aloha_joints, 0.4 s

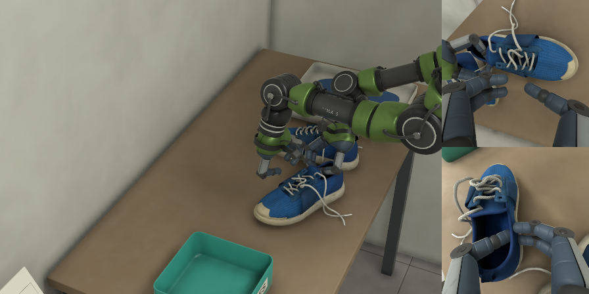R joints -11 8 57 56 -81 12, 484 18 55, 37 56 -74, 83 -55 0, 0, tips 0 -10 129, 12 5 129, -12 9 131. L joints -11 13 75 -14 -81 -104, 526 105 119, -16 -40 -90, 41 81 -43, 24, tips 0 22 129, 12 -19 130, -12 -18 131. Torso joints 822. Base. Camera 23 1438 1213, 37 -72 -59, -89 -45 -1
[-0.184, 0.218, 1.303, -0.241, -1.418, -1.812, 0.19, 0.000, 0.022, 0.129, 0.012, -0.019, 0.130, -0.012, -0.018, 0.131, -0.194, 0.145, 0.995, 0.972, -1.421, 0.201, 0.00, 0.000, -0.010, 0.129, 0.012, 0.005, 0.129, -0.012, 0.009, 0.131, 0.822, 0.000, 0.000, 0.000]

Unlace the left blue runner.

[-0.270, 0.047, 1.449, -0.409, -1.303, -1.410, 0.12, 0.000, 0.016, 0.127, 0.012, -0.013, 0.129, -0.012, -0.013, 0.129, -0.194, 0.150, 0.967, 0.976, -1.402, 0.184, 0.00, 0.000, 0.005, 0.118, 0.012, -0.004, 0.123, -0.012, -0.004, 0.123, 0.822, 0.000, 0.000, 0.000]
